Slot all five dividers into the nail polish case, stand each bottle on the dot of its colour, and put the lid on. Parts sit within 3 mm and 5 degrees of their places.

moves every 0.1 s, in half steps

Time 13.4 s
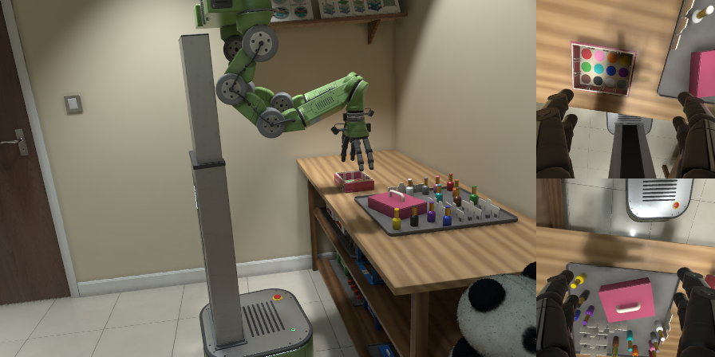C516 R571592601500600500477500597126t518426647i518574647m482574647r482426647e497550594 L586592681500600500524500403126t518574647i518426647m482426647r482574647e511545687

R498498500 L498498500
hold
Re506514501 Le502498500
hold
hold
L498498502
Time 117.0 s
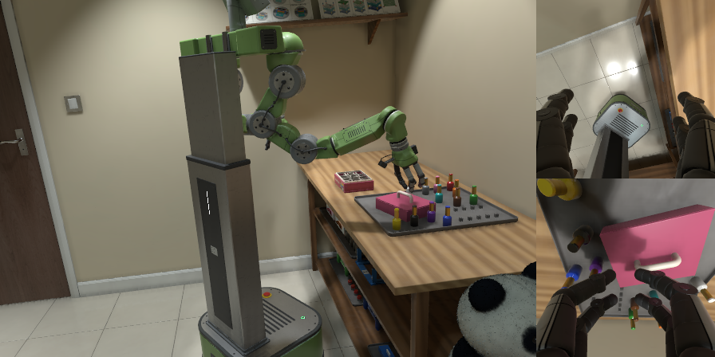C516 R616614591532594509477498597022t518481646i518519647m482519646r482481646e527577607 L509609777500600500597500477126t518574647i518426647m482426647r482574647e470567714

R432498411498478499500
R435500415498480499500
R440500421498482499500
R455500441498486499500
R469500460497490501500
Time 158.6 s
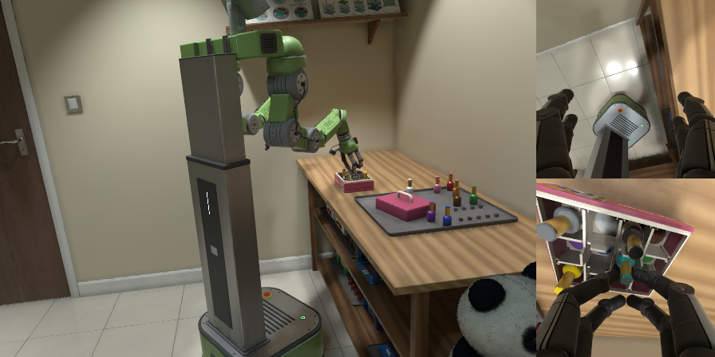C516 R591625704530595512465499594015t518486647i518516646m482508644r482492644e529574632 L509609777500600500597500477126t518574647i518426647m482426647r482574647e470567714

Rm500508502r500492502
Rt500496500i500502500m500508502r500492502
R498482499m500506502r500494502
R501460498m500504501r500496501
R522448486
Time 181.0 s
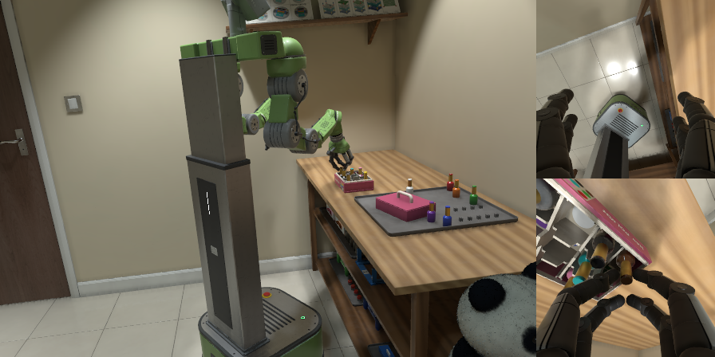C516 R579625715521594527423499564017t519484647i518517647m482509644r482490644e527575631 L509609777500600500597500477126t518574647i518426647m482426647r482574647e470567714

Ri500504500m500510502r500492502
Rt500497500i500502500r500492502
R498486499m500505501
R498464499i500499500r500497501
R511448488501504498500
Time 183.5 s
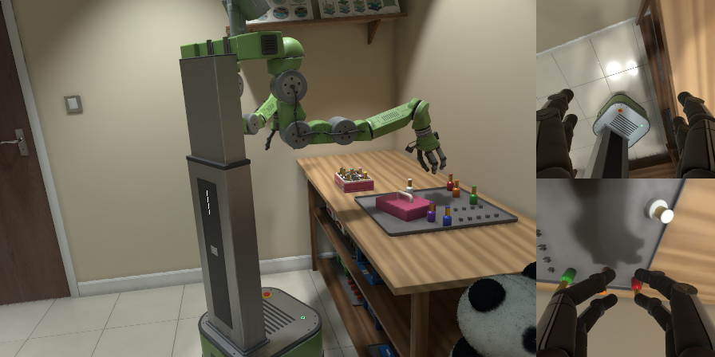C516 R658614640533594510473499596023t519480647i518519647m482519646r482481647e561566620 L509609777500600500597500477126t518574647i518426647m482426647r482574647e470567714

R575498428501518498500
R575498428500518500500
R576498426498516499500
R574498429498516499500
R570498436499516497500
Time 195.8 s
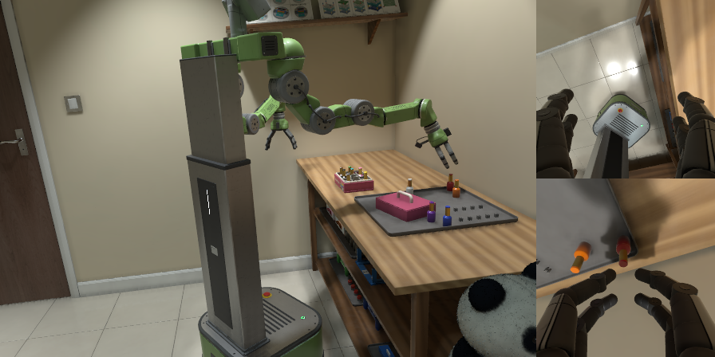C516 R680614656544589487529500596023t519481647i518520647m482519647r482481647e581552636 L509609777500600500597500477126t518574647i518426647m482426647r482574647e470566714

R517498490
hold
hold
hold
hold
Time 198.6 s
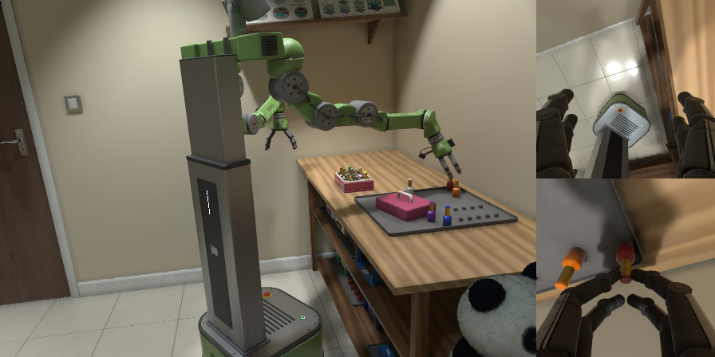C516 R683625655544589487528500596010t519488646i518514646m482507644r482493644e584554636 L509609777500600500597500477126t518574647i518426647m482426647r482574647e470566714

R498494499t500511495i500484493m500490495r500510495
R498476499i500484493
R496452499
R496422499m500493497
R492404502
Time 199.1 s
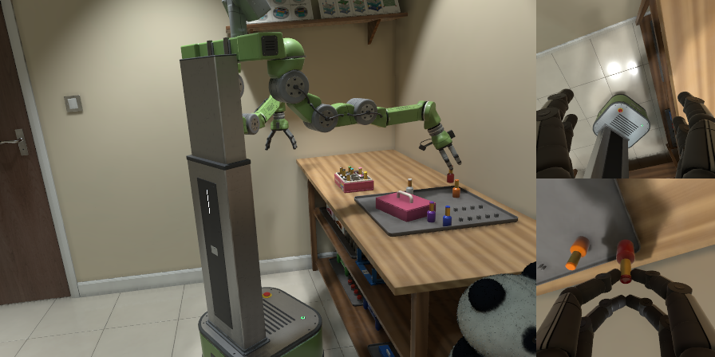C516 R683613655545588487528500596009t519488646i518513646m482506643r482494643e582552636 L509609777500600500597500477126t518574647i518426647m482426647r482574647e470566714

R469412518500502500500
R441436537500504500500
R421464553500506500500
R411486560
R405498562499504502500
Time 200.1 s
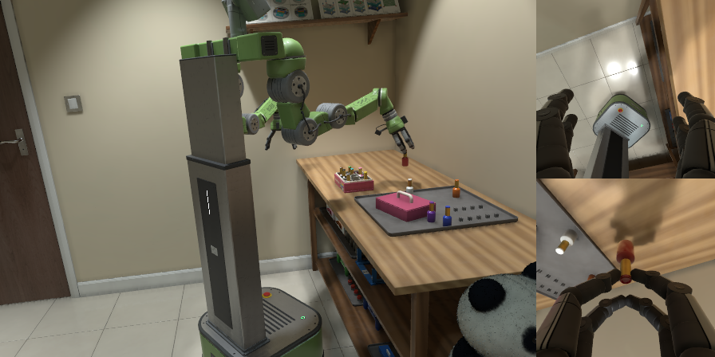C516 R641602683544588484535500594009t519488646i518513646m482506643r482494643e556555643 L509609777500600500597500477126t518574647i518426647m482426647r482574647e470566714

R405500562500506500500
R408500561
R407500563501504503500
R406502560501506503500
R406502560
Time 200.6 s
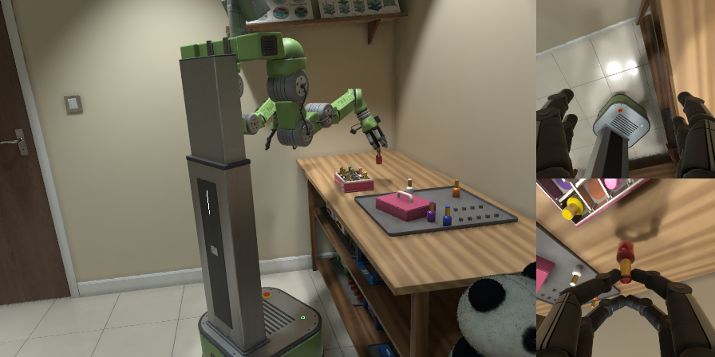C516 R617602700543588482539500592009t519488646i518513646m482506643r482494643e545554649 L509609777500600500597500477126t518574647i518426647m482426647r482574647e470566714

R408502558500504500500
R415508554500506500500
R427516547
R452524532
R474526514501502503500
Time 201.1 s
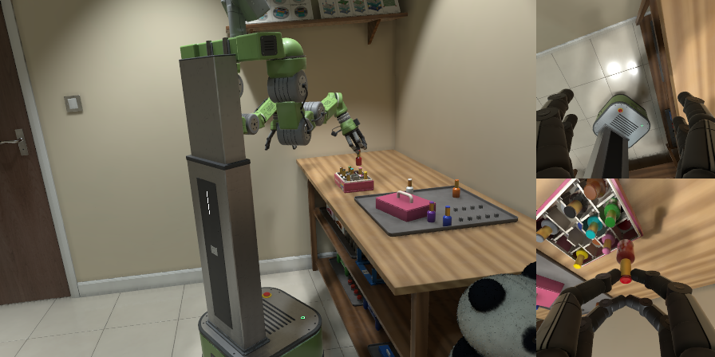C516 R599606712543588480542500591009t519488646i518513646m482506643r482494643e538553655 L509609777500600500597500477126t518574647i518426647m482426647r482574647e470566714

R491518503
hold
hold
Re500532500
hold
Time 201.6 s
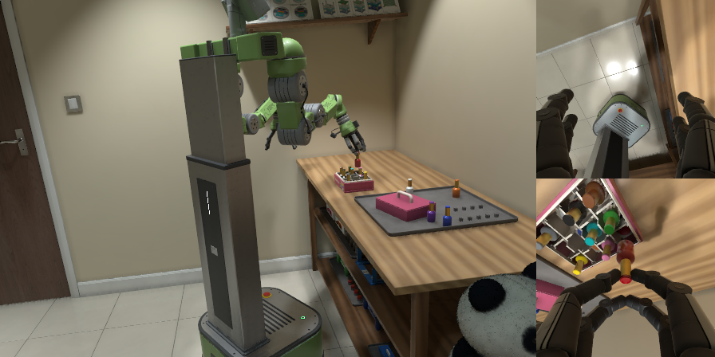C516 R598608712542589480542500591009t519488646i518513646m482506643r482494643e538555656 L509609777500600500597500477126t518574647i518426647m482426647r482574647e470566714

Re500524500
hold
hold
R499518494
R497540493
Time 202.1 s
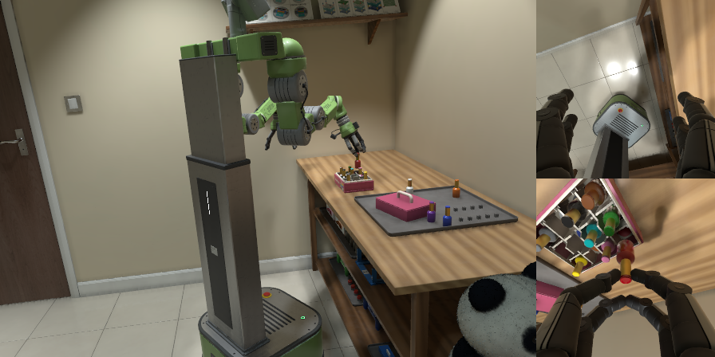C516 R598611712542589480542501591009t519488646i518513646m482506643r482494643e538557656 L509609777500600500597500477126t518574647i518426647m482426647r482574647e470566714

R499558494
R499562497
R499554497
R499540497
R499520497
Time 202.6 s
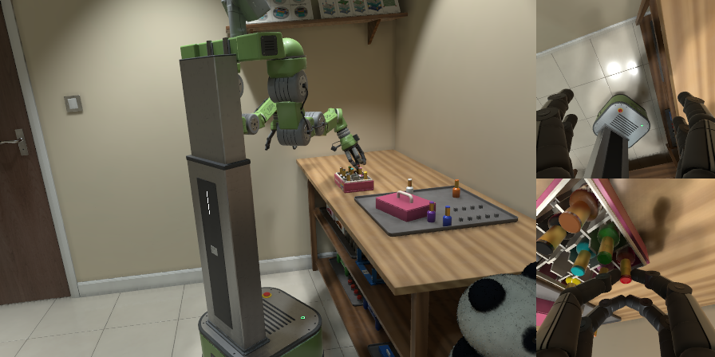C516 R599624712542588480542501591009t519488646i518513646m482506643r482494643e538563655 L509609777500600500597500477126t518574647i518426647m482426647r482574647e470566714

hold
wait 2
R499502497t500508497i500488496m500495498r500505498
Rt500503499i500496499m500498499r500502499
Rt500499500i500501500m500501500r500499500
Rt500499500i500501500m500501500r500499500
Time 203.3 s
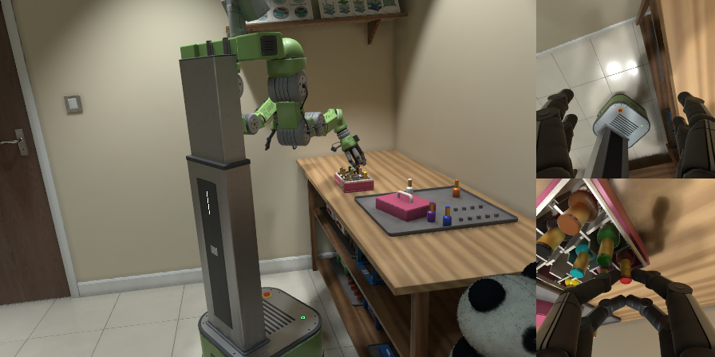C516 R598624712542589480542500591011t519487646i518514647m482507643r482493643e538563655 L509609777500600500597500477126t518574647i518426647m482426647r482574647e470566714

R499502497t500498500i500502500m500502500r500498500
Rt500498500i500502500m500502500r500498500
Rt500495500i500504500m500506501r500495501
Ri500504500m500508502r500492502
R499498497i500502500m500508502r500492502
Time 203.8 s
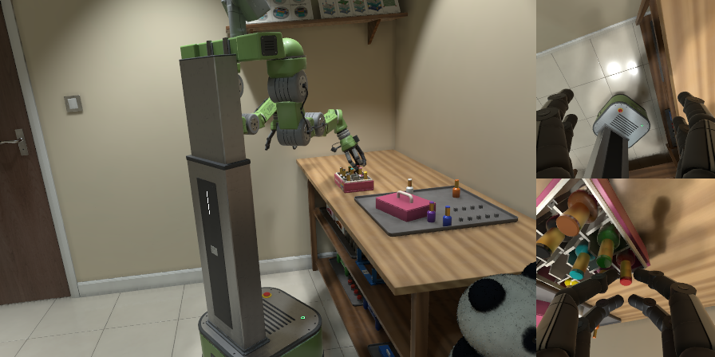C516 R598625712542589480542500591020t519482647i518519647m482512644r482488644e537563655 L509609777500600500597500477126t518574647i518426647m482426647r482574647e470566714

R501498496t500498500m500507502r500493502
hold
hold
hold
R498474499
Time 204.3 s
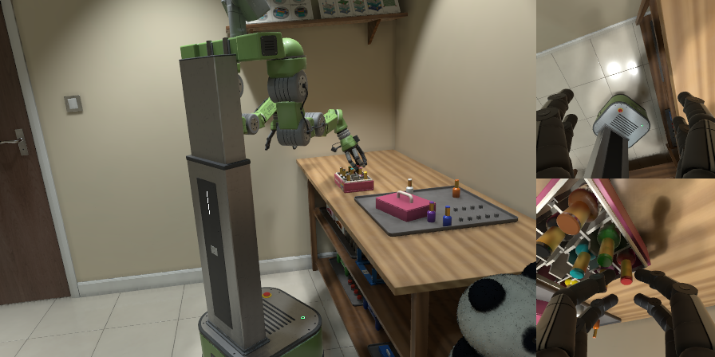C516 R599625712542589480542500591023t519480647i518519647m482519646r482482646e538564655 L509609777500600500597500477126t518574647i518426647m482426647r482574647e470566714

R499450494
R509442465502502501500
R521452430501504503500
R529470404501504503500
R532488391501504503500
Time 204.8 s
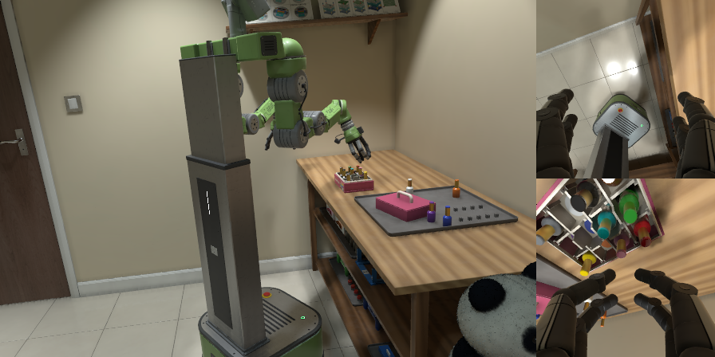C516 R602613700541589481544500590023t519480647i518519647m482519646r482481646e537562646 L509609777500600500597500477126t518574647i518426647m482426647r482574647e470566714

R533498387501504503500
R532500389501504503500
R532500391499506502500
R532500391499506502500
R532500391499504502500
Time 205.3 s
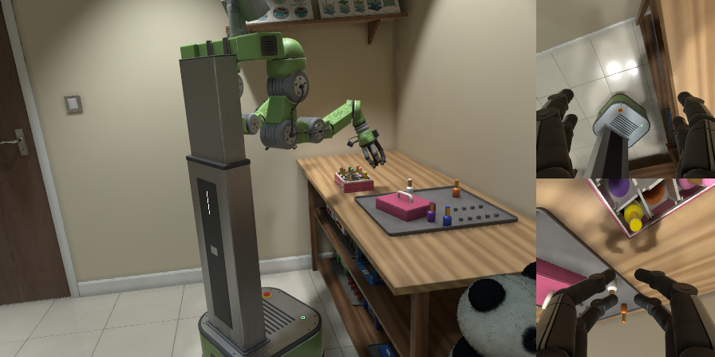C516 R611613671538591480547500588023t519480647i518519647m482519646r482481646e533565629 L509609777500600500597500477126t518574647i518426647m482426647r482574647e470566714

R531500390501504503500
R531498390501504503500
R531500390501506503500
R532500391
R532500391500504500500
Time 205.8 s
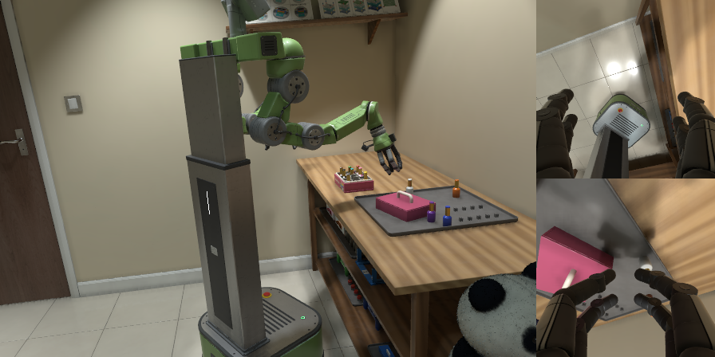C516 R619613642535592480550500586023t519480647i518519647m482519646r482481646e530568619 L509609777500600500597500477126t518574647i518426647m482426647r482574647e470566714

R530498392499504502500
R530498392501506503500
R532498391
R532498391500504500500
R531498393500504500500
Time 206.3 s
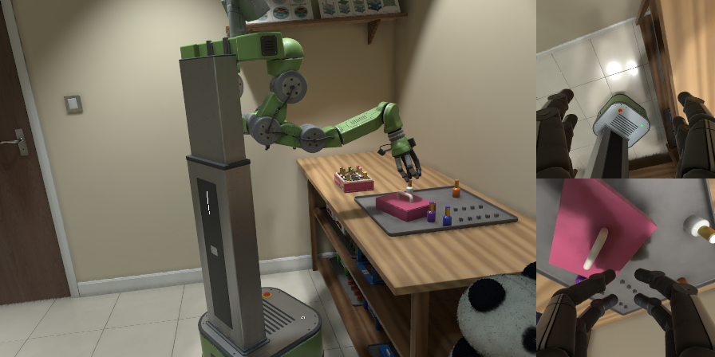C516 R627613614532593480553500585023t519480647i518519647m482519646r482481646e533569613 L509609777500600500597500477126t518574647i518426647m482426647r482574647e470566714

R531500393501506503500
R531498393
R531498393500504500500
R531498393500504500500
R531498393501504503500
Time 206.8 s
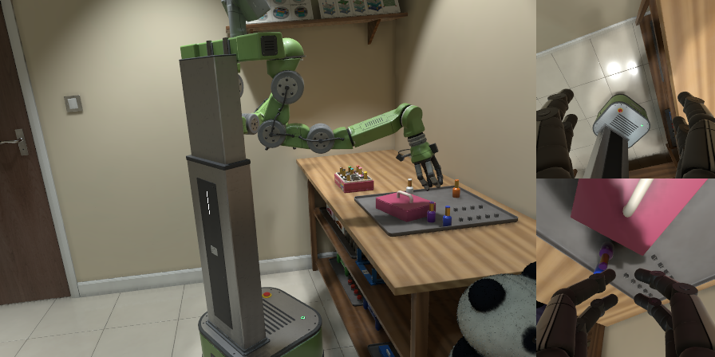C516 R636613585529593480557500582023t519480647i518519647m482519646r482481646e542569607 L509609777500600500597500477126t518574647i518426647m482426647r482574647e470566714

R529500399501504503500
R526500409500504500500
R519502433500504500500
R512504457
R506502480
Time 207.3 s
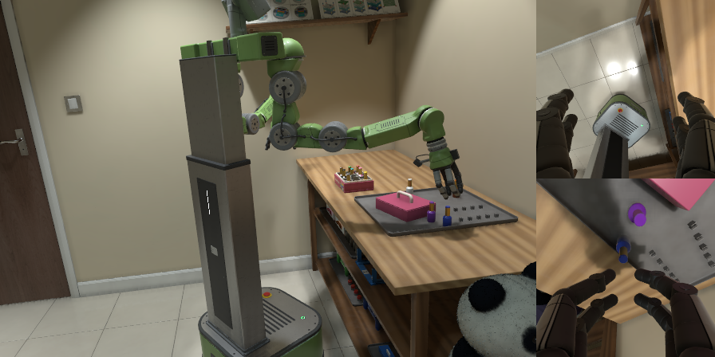C516 R642614564527594481559500581023t519480647i518519647m482519646r482481646e552567599 L509608777500600500597500477126t518574647i518426647m482426647r482574647e470566714

hold
hold
hold
hold
hold
R496500502
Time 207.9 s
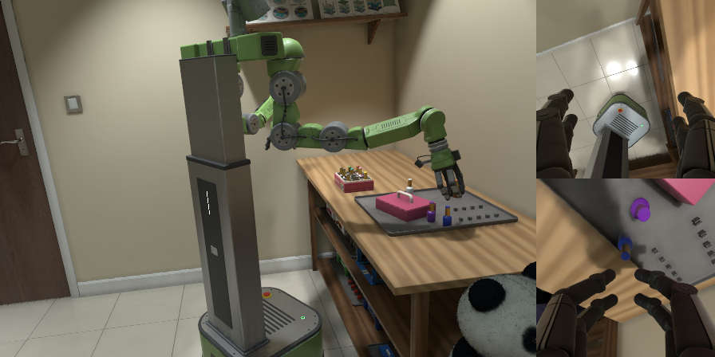C516 R642614564527594480559500581023t519480647i518519647m482519646r482481646e552567599 L509609777500600500597500477126t518574647i518426647m482426647r482574647e470566714

hold
hold
hold
R499510502
R498524503
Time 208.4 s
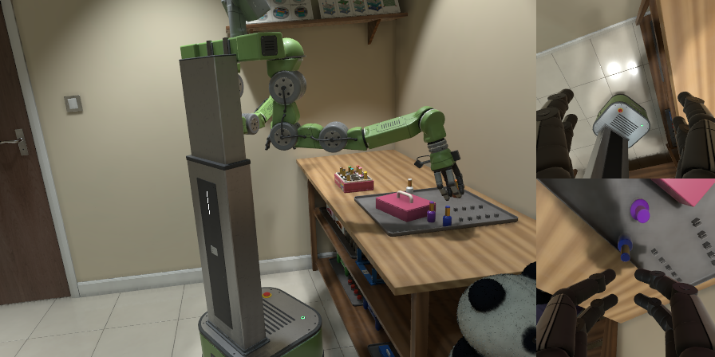C516 R642615564527594480559500581023t519480647i518519647m482519646r482481646e552567599 L509609777500600500597500477126t518574647i518426647m482426647r482574647e470566714

R495536504
R494540501
R497532501
R497522501
R497510501
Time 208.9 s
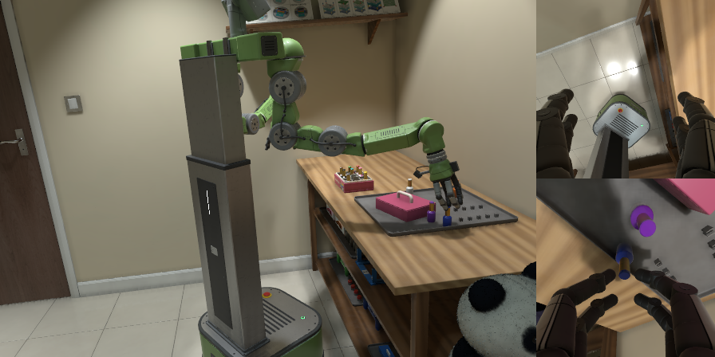C516 R642624565527594480559500581023t519480647i518519647m482519646r482481646e551571599 L509609777500600500597500477126t518574647i518426647m482426647r482574647e470566714

hold
hold
R498498499
Rt500503500i500497500m500498500r500501500
R498500499498500499500t500505500i500495500m500496500r500504500
R499500497i500495500
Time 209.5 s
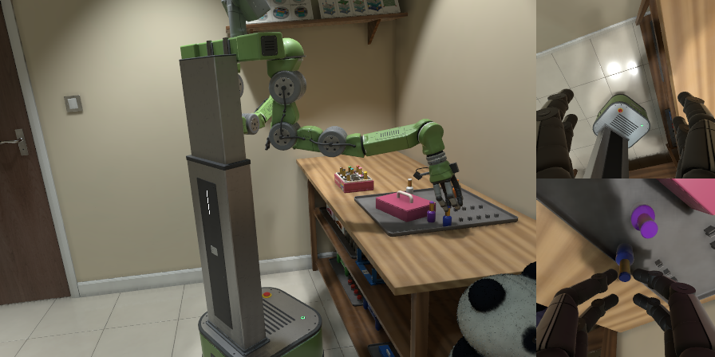C516 R642625565528594479559500581016t519484647i518516647m482517646r482483646e551571599 L509609777500600500597500477126t518574647i518426647m482426647r482574647e470566714

R498502499t500505500i500495500m500496500
Rt500505500i500495500m500496500r500504500
Rt499500500i500499500m500496501
Rt500499500r500504501
R498500499t500504499i500494498m500497499r500502500
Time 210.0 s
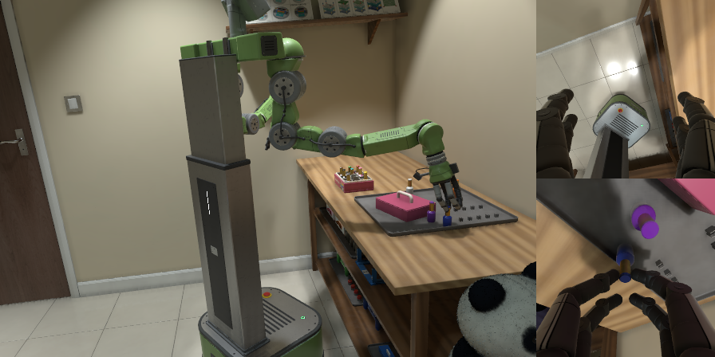C516 R642625564528594479559500581013t518485647i518514647m482512647r482488647e551571600 L509609777500600500597500477126t518574647i518426647m482426647r482574647e470566714

Rt500510497i500488496m500492496r500507497
Rt500513495i500483493m500486493r500513494
Rt500513495i500482493m500488494r500512494
R498486499
R497466501t500512495i500483493r500508496
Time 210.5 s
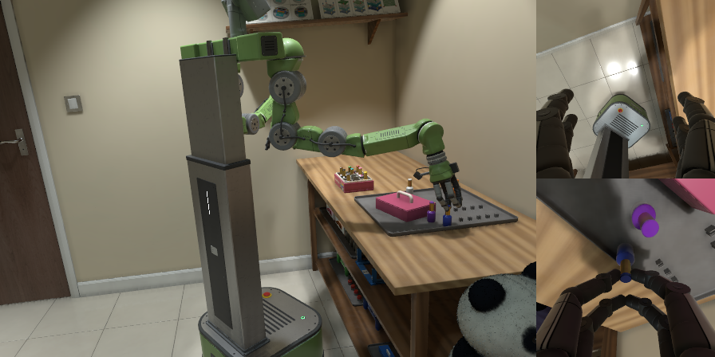C516 R642624564528594479559500581009t518488647i518513647m482505644r482494644e551571599 L509609777500600500597500477126t518574647i518426647m482426647r482574647e470566714

R497438501t500511495m500493497r500507497
R497410501t500510496i500484494m500494498r500506498
R493406517i500485494m500495498r500505498
R482424551500502500500
R474452581t500509496i500486494m500496498r500505498
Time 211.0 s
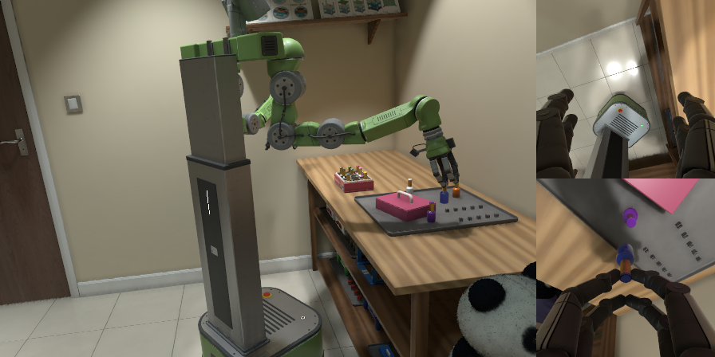C516 R640604571528594479560500580009t518488647i518513647m482505644r482493644e550564601 L509608777500600500597500477126t518574647i518426647m482426647r482574647e470566714

R470476598r500504498
R467492606502502501500i500487495
R466498607m500497498
R465500605502502501500m500496498
R464502606
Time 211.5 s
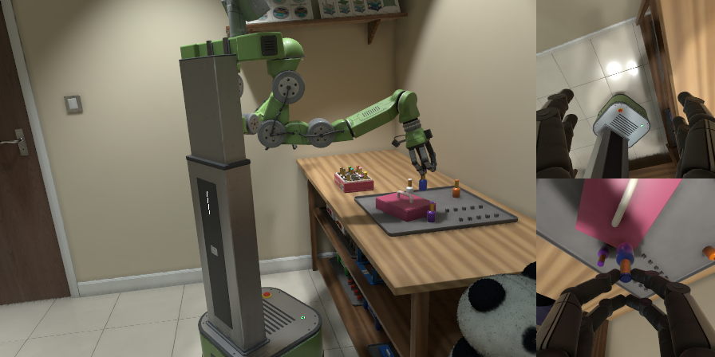C516 R631602599528594479561500579010t518488647i518513647m482506644r482493644e541564610 L509609777500600500597500477126t518574647i518426647m482426647r482574647e470566714

R466500607i499486494m500495498r500505498
R466500607502502501500t500510496
R467502606
R467502606
R467500606500502500500
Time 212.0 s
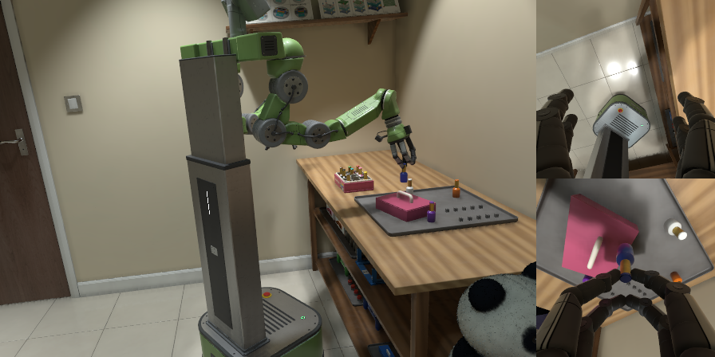C516 R623602627528594478562500579009t518488647i518513647m482506644r482493644e536566617 L509609777500600500597500477126t518574647i518426647m482426647r482574647e470566714

R466500607
R463500605502502501500
R459500603
R456500601
R451498597
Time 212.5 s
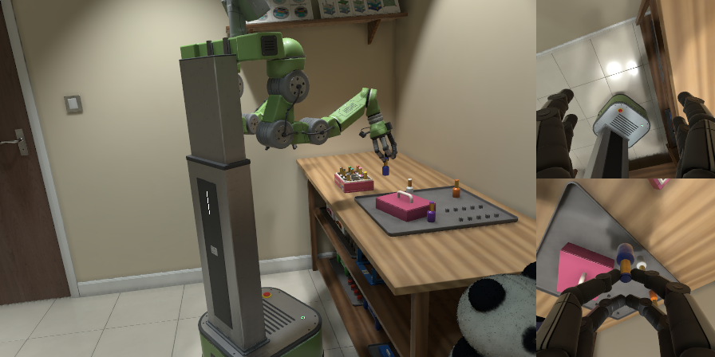C516 R613602655527594478563500578009t518488647i518513647m482506644r482493644e536565624 L509609777500600500597500477126t518574647i518426647m482426647r482574647e470566714

R445500596502502501500
R442498593
R438498591
R440500589
R443506585502502501500
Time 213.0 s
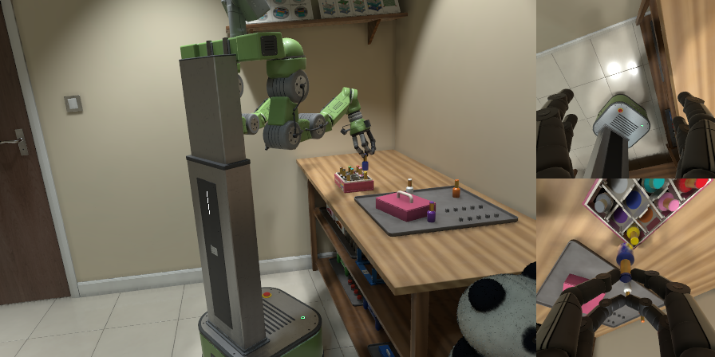C516 R598603680527594477564500577009t518488647i518513647m482506644r482493644e534561634 L509609777500600500597500477126t518574647i518426647m482426647r482574647e470566714

R447512578
R459520561
R474526535
R488522514
hold
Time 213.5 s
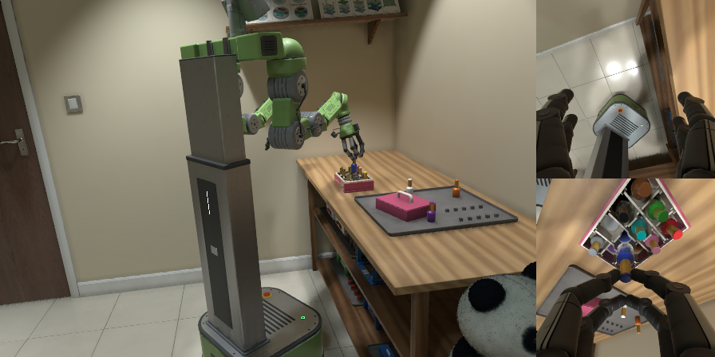C516 R590608691526594477564500576009t518488647i518513647m482506644r482493644e534561640 L509609777500600500597500477126t518574647i518426647m482426647r482574647e470566714

R499500497
hold
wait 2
Ri499486494
R501500496i499486494
Ri499486494
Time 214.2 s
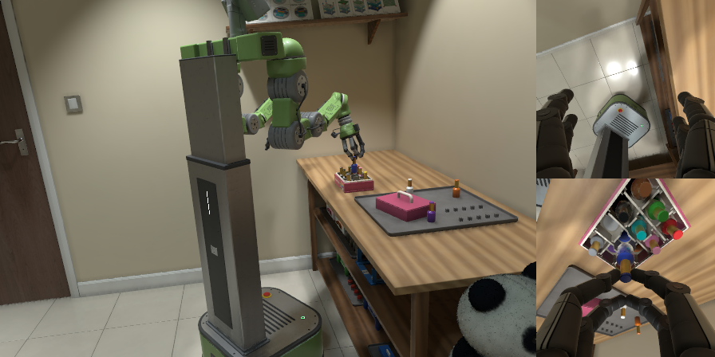C516 R591608691526594478564500577009t518488647i518513647m482506644r482493644e534561640 L509609777500600500597500477126t518574647i518426647m482426647r482574647e470566714

Ri499486494
Ri499486494
Ri499486494
R499502497i499486494
R499518497i499486494
R498538496i498486494
R498556496i498486494
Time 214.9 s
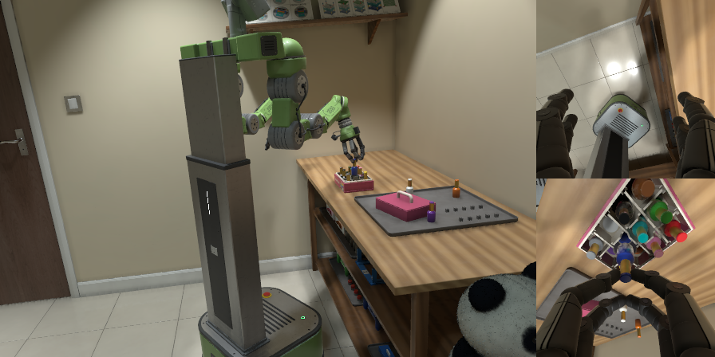C516 R591612691526594478564500576009t518488647i518513647m482506644r482493644e533563640 L509609777500600500597500477126t518574647i518426647m482426647r482574647e470566714

R498562499i498486494
R498554499i498486494
R498540499503500499500i498486494
R499522497i498486494
Ri498486494
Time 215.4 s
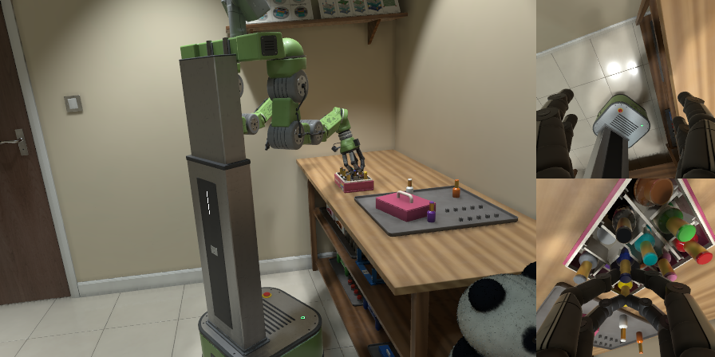C516 R590624691526594478565500576009t518488647i518513647m482506644r482493644e533568639 L509609777500600500597500477126t518574647i518426647m482426647r482574647e470566714

Ri498486495e502510504
Ri498486495
Ri498485494
Rt500508497i499489496m500496498r500504498
R499504497t500503499i500496499m500499500r500501500
Rt500499500i500501500m500501500r500499500
